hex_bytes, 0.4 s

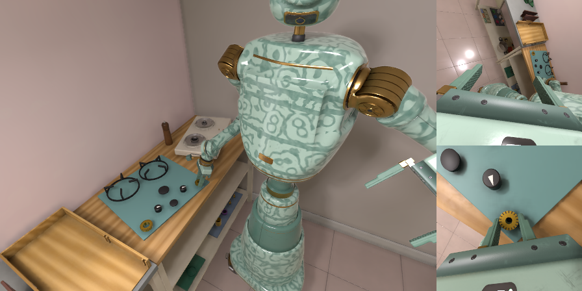R -143 814 823, -34 94 -10, -28 0 96, 37. L 323 379 280, -74 67 -1, -39 -41 82, 110. Base. Camera 842, -3 58 81, 100 6 0

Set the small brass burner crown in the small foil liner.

8897FE689800800800C09800800800800800800000800800800
